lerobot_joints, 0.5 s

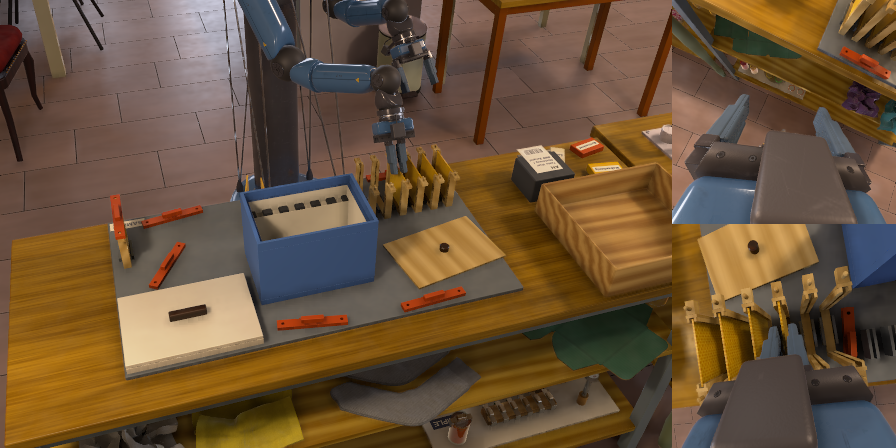R joints -21 26 81 -20 -79 36, 674 -64 120, 55 -15 -82, -26 -97 0, 14. L joints 0 -28 142 0 -74 0, 392 216 142, 64 0 -77, 0 -100 0, 94. Torso joints 692. Base. Camera 1832 -1006 1200, -64 42 -65, 53 85 2
{"right_j1.pos": -21.5, "right_j2.pos": 25.9, "right_j3.pos": 81.1, "right_j4.pos": -20.4, "right_j5.pos": -78.5, "right_j6.pos": 35.6, "right_grip.pos": 15, "left_j1.pos": 0.1, "left_j2.pos": -28.0, "left_j3.pos": 141.9, "left_j4.pos": 0.1, "left_j5.pos": -73.9, "left_j6.pos": -0.1, "left_grip.pos": 100, "t1.pos": 692.0, "forward.pos": 0.0, "left.pos": 0.0, "turn_left.pos": 0.0}

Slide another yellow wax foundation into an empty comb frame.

{"right_j1.pos": -16.8, "right_j2.pos": 24.5, "right_j3.pos": 94.1, "right_j4.pos": -17.2, "right_j5.pos": -89.2, "right_j6.pos": 27.8, "right_grip.pos": 18, "left_j1.pos": -0.2, "left_j2.pos": -27.9, "left_j3.pos": 141.9, "left_j4.pos": -0.1, "left_j5.pos": -74.0, "left_j6.pos": 0.2, "left_grip.pos": 100, "t1.pos": 691.9, "forward.pos": 0.0, "left.pos": 0.0, "turn_left.pos": 0.0}
